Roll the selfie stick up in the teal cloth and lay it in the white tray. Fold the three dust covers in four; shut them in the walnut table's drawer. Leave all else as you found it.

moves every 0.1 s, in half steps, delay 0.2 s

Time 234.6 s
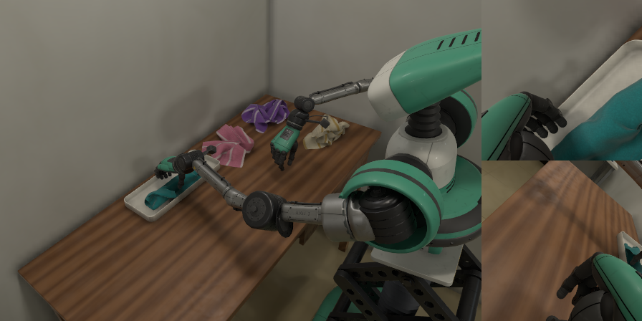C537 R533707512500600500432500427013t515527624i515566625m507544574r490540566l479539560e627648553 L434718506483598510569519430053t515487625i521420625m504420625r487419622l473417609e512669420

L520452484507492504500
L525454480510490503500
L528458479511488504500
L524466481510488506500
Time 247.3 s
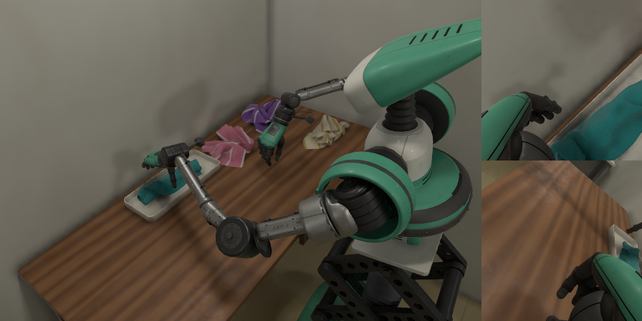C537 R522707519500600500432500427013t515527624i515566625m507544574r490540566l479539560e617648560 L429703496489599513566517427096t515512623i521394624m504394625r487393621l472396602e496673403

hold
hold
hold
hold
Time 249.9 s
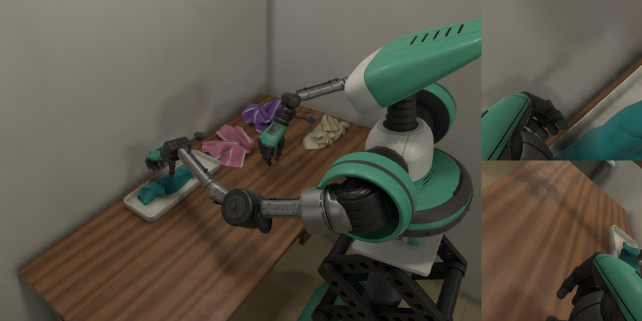C537 R522707519500600500432500427013t515527624i515566625m507544574r490540566l479539560e617648560 L426711511490599510570514430047t515484625i521423625m504422625r488421622l473419609e499668422

hold
L499504502498500499500t500498500i500501500r500503500l500503500
L498508503t500491499i500504500m500502500
L498512503498500499500t500497500i500502500r500502500l500501500
L495516502497500498500t500494499i500504499r500501500l500501500
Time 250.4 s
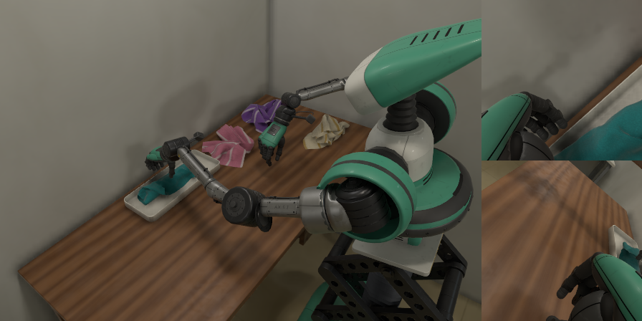C537 R522707519500600500432500427013t515527624i515566625m507544574r490540566l479539560e617648560 L426712512491599510570513430047t515484625i521422625m504422625r488422622l473421609e499668423

L495514502t500503500i500501500m500501500r500501500
L496510503499500497500
L497508501
Li500499500
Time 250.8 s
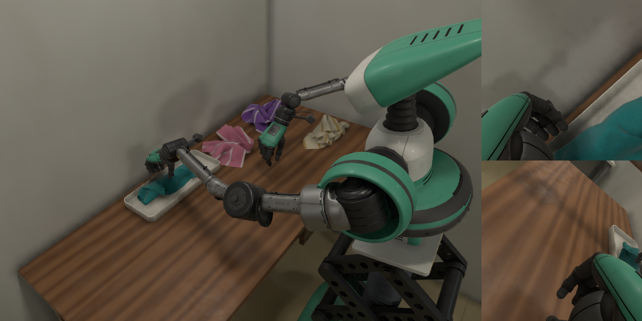C537 R522707519500600500432500427013t515527624i515566625m507544574r490540566l479539560e617648560 L425715512492599508570511429040t515480624i521426625m504424625r488424622l472422609e500666426

hold
hold
L500502500
L500506500
L502508501
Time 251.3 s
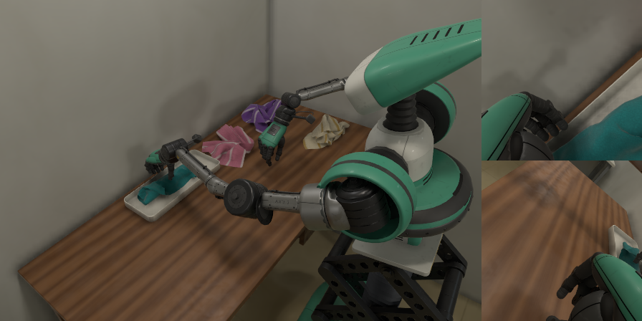C537 R522707519500600500432500427013t515527624i515566625m507544574r490540566l479539560e617648560 L425716512493599508570511429043t515482624i521424625m504424625r488424622l472422609e500665427

L500508500
L500510500
L500510500
L500498500t500499500
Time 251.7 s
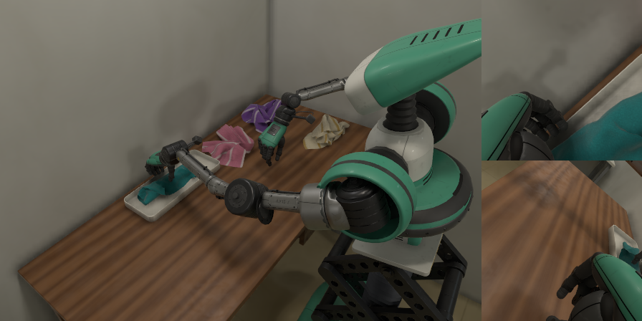C537 R522707519500600500432500427013t515527624i515566625m507544574r490540566l479539560e617648560 L425717513493599508570511429043t515482624i521424625m504424625r488424622l472422609e500665428

hold
L498500499
hold
hold
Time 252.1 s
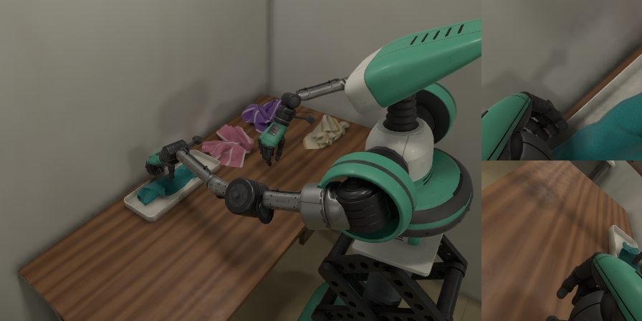C537 R522708519500600500432500427013t515527624i515566625m507544574r490540566l479539560e617649560 L425717513493599508570511429043t515482624i521424625m504424625r488424622l472422609e501665428

hold
L502496497498500499500t500503500i500498500m500498500r500498500l500497500
L506494494
L511494492498500499500r500498500l500498500
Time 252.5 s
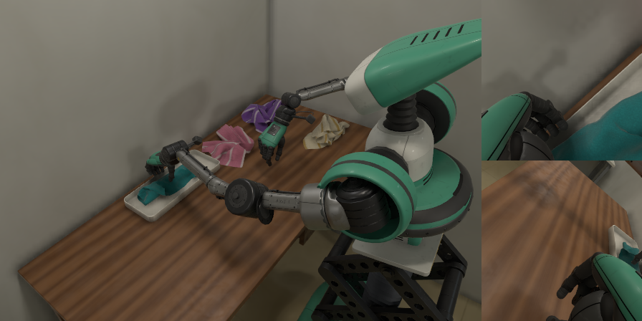C537 R522707519500600500432500427013t515527624i515566625m507544574r490540566l479539560e617648560 L425717512493599508570511429043t515482624i521424625m504424625r488424622l472422609e500665428

L515494490
L516496488498500499500
L515500490
L508502493
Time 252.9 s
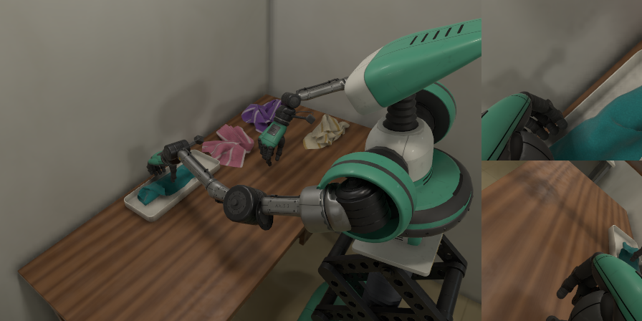C537 R522707519500600500432500427013t515527624i515566625m507544574r490540566l479539560e617648560 L428716510493600506570509429047t515484624i521423625m504422625r488422622l472420609e500669423

L504500497
hold
hold
hold
hold
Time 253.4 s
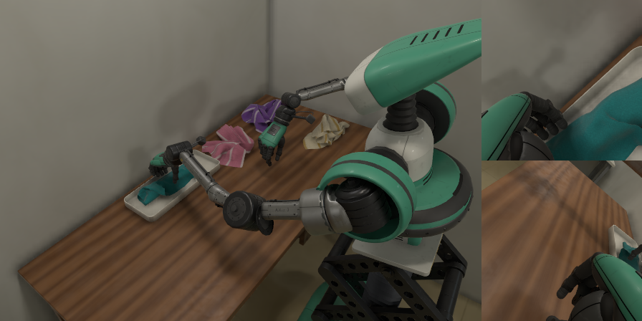C537 R522707519500600500432500427013t515527624i515566625m507544574r490540566l479539560e617648560 L429717509494600506570509429047t515484624i521423625m504422625r488422622l472420609e499670421

L500504500
L500508500
L503510499
L503510499
L500510500
L500510500
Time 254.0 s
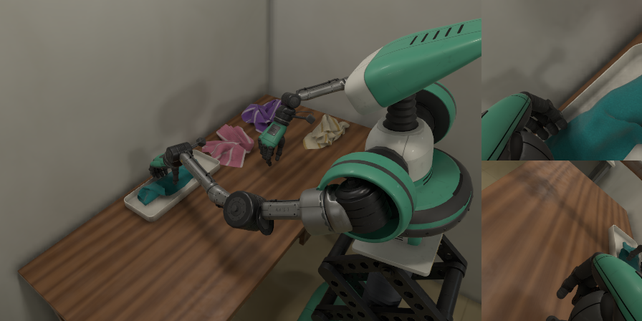C537 R522707519500600500432500427013t515527624i515566625m507544574r490540566l479539560e617648560 L429718509494600506570509429047t515484624i521423625m504422625r488422622l472420609e500671422

L500510500
L500512500
L500512500
L500510500
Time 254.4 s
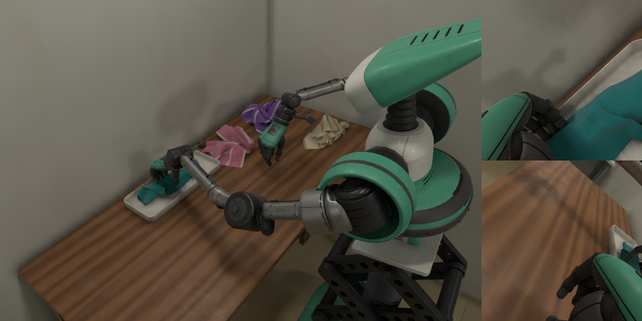C537 R522707519500600500432500427013t515527624i515566625m507544574r490540566l479539560e617648560 L429720509494600506570509429047t515484624i521422625m504422625r488422622l472420609e500671422

L500510500
L501510498
L501506498
L498504499
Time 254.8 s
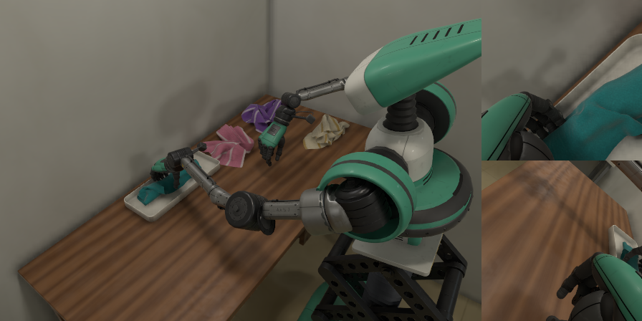C537 R522707519500600500432500427013t515527624i515566625m507544574r490540566l479539560e617648560 L429723509494600506570509429047t515484624i521422625m504422625r488422622l472420609e501672423

hold
hold
hold
L500498500t500498500i500502500m500501500r500502500l500501500
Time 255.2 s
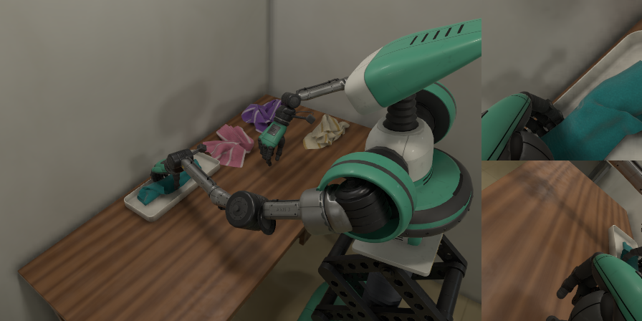C537 R522707519500600500432500427013t515527624i515566625m507544574r490540566l479539560e617648560 L429724509494600506570508429047t515484624i521422625m504422625r488422622l472420609e501672423

Lt500495500i500505500m500504500r500505500l500505500
L500496500
Lt500496500i500505500m500504500r500505500l500505500
Lt500496500i500505500m500504500r500505500l500505500
Li500505500m500504500r500505500l500505500
Lt500497500i500506500m500504500r500505500l500505500
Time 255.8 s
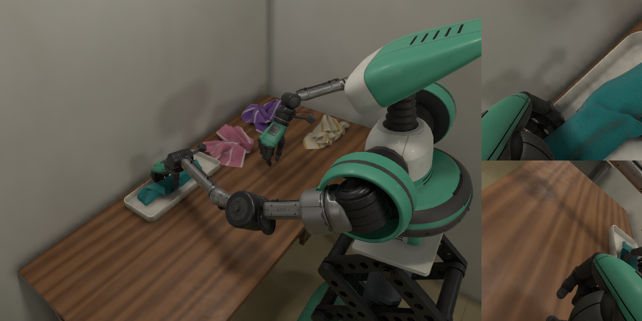C537 R522707519500600500432500427013t515527624i515566625m507544574r490540566l479539560e617648560 L429724509494600506570509429036t515479624i521428626m504427625r488429622l472426609e501672423

Lt500497500i500506500m500504500r500505500l500505500
Lt500496500i500506500m500504500r500505500l500505500
Li500507499m500504500r500505500l500505500
Lt500494500i500508499m500504500r500506500l500506500
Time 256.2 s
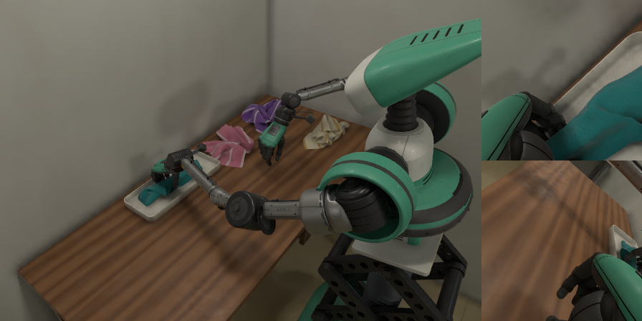C537 R522707519500600500432500427013t515527624i515566625m507544574r490540566l479539560e617648560 L429724509494600506570509429031t515477624i521432626m504432625r488434622l472432609e501672423

Lt500499500i500508499m500505500r500506499l500506500
Li500503499m500505500r500507499l501506500
Lm500505500r500507499l501506500
Lm500505500r500506499l500506500
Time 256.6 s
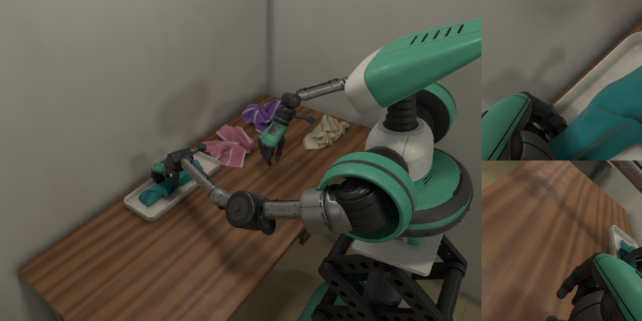C537 R522707519500600500432500427013t515527624i515566625m507544574r490540566l479539560e617648560 L429724509494600506570509429030t516481625i521435626m504436625r487438622l472439609e501671423

Lt499495499m500506500r501507499l500506500
Lm500506499r501507499l500506500
Lm500507499l501506499
Lm500507499r500507499
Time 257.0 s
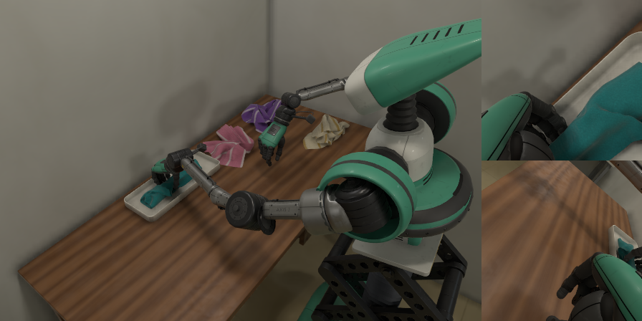C537 R522707519500600500432500427013t515527624i515566625m507544574r490540566l479539560e617648560 L429724509494600506570509429030t516483625i521436625m504440626r487443622l472446610e501671423

Lt499489499i500502500m500503499r500500499l501497500
Lt499478496i499507498m501505497r500500499l501494500
Lt500468492i499512496m501508495l500495500
Lt500473494i499511497m501508496
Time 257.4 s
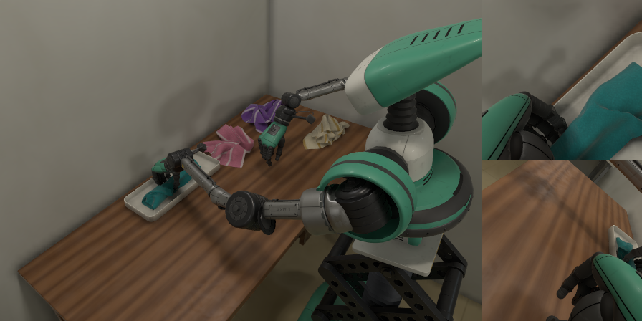C537 R522707519500600500432500427013t515527624i515566625m507544574r490540566l479539560e617648560 L429724509494600506570509429030t517484625i521437625m504442627r487445622l472448609e501671423

Lt500473494
Lt500472493i500512496m500510496
Lt500469492i500514496m500511496r501503500l500501500
L500494500t501467490i500515495
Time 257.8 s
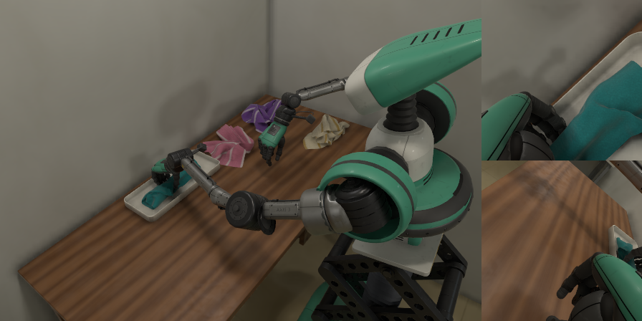C537 R522707519500600500432500427013t515527624i515566625m507544574r490540566l479539560e617648560 L429724509494600506570508429028t517482625i521436626m504441626r487444622l472444609e501671423

L502482501m501512495
L504470497t500470492i499515495m501512495r501506497
L507452495t499475494i499513496m501511495
L515444490t498473494m501512495
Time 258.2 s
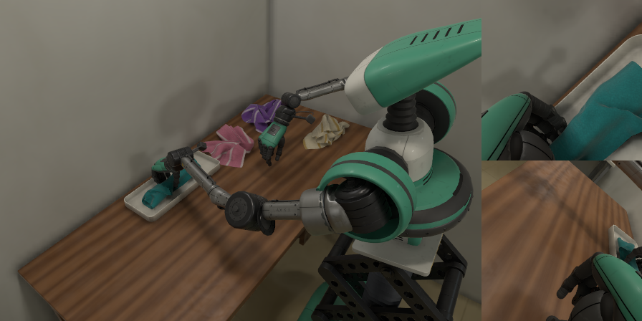C537 R522708519500600500432500427013t515527624i515566625m507544574r490540566l479539560e617649560 L429722509494600506570508429028t519480625i522436626m504440628r487443623l472445609e501671422

L524444486t498471493i499515496m501512495r500505498l500501500
L533456482t498469492i499516495m501512495
L543470476t498466490i499517494m501514494
L550484473i499518494l501501500
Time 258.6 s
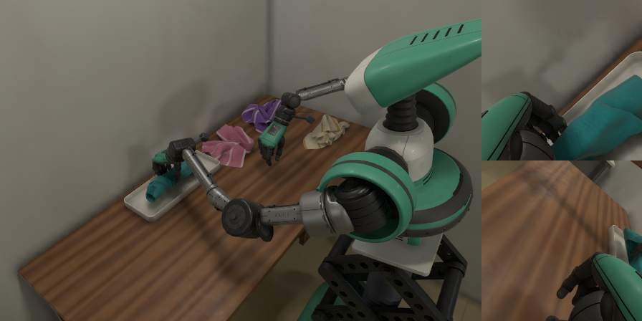C537 R522707519500600500432500427013t515527624i515566625m507544574r490540566l479539560e617648560 L433710507493600506570509429028t520481625i521436626m504440628r487445622l472446609e499672417

L556492470r501505498e501520445
L559498469
L560500467t498465490m500514494l500501500
L559500469
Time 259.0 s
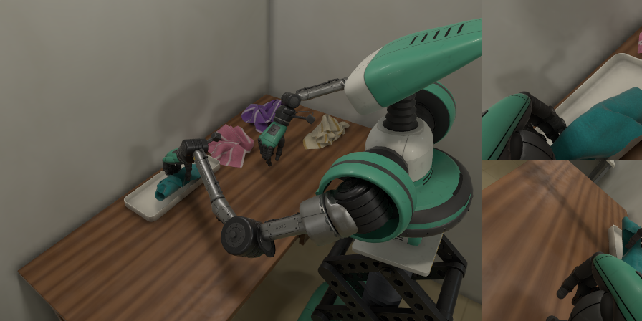C537 R522707519500600500432500427013t515527624i515566625m507544574r490540566l479539560e617649560 L444707501493600506570509429027t520481625i520437626m504441628r487445622l473447609e499677406

L559500469i500518494
L559500469m501514494
L559502469l500501500
L559504469m502515493
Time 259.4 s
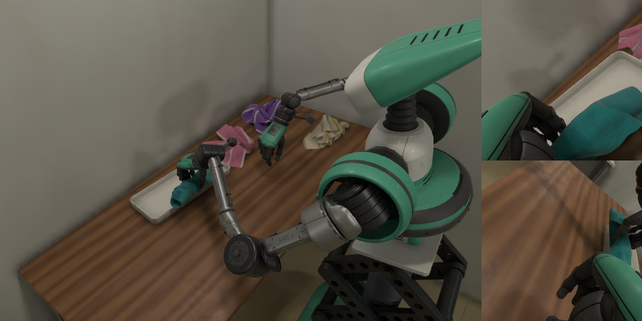C537 R522707519500600500432500427013t515527624i515566625m507544574r490540566l479539560e617648560 L457707494493600506570509430027t521480625i520436626m503441628r487446622l472448609e501681395

L559508469t498465489
L557510468
L554510469
L551510471t497465489
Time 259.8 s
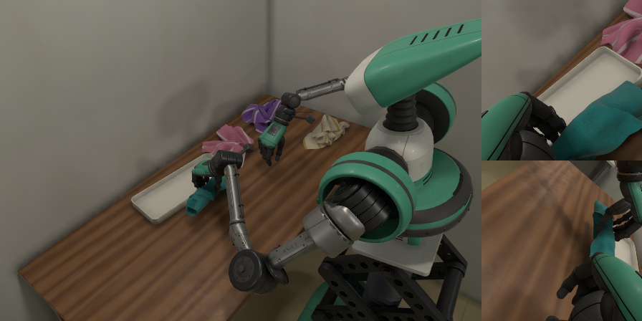C537 R522707519500600500432500427013t515527624i515566625m507544574r490540566l479539560e617648560 L470709487493600507570509429027t521480625i520436626m503441628r487446622l472448609e504684386

L545508477e509500471
L532506484
L518504489
L507502495
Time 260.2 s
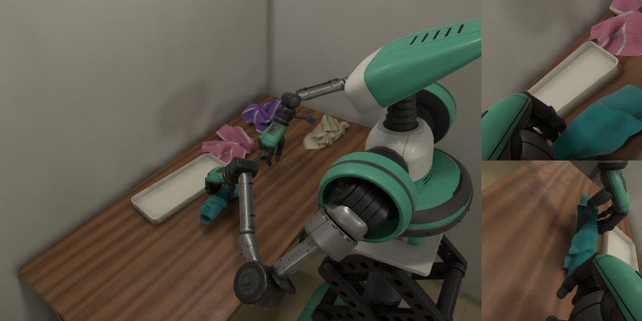C537 R522707519500600500432500427013t515527624i515566625m507544574r490540566l479539560e617648560 L480711481493600507570509429026t521480625i520436626m503441628r487446622l472448609e507686378

hold
hold
hold
L506502497500502500500
L514504492500504500500
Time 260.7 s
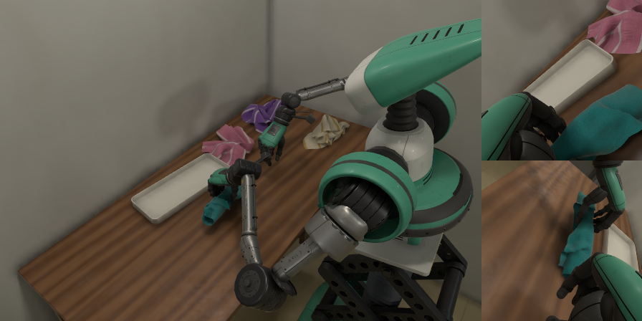C537 R522707519500600500432500427013t515527624i515566625m507544574r490540566l479539560e617648560 L481711480494600506570509429026t521480625i520436626m503441628r487446622l472448609e507686377

L521508487500506500500
L525510484500506500500
L527512481500508500500
L527516481500508500500
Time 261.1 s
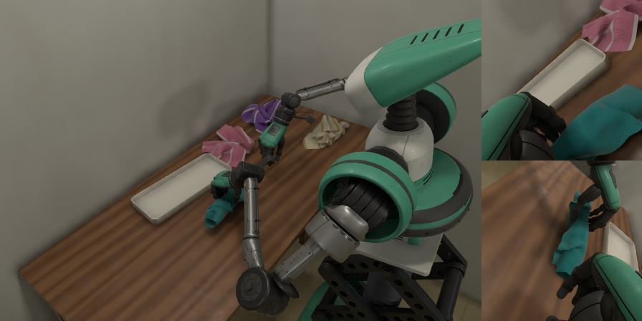C537 R522707519500600500432500427013t515527624i515566625m507544574r490540566l479539560e617648560 L485713478494600506568509427026t521480625i520436626m503441628r487446622l472448609e508686374

L525520484500506500500
L521524487
L515524490498502499500
L511518492
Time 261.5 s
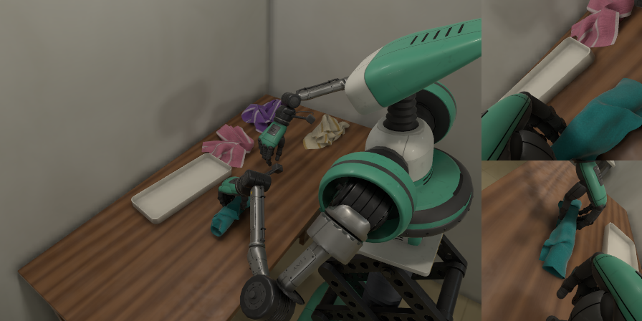C537 R522707519500600500432500427013t515527624i515566625m507544574r490540566l479539560e617648560 L490717474494600507564509424027t521480625i520436626m503441628r487446622l472448609e511685369

L507512495
hold
L500500500
hold
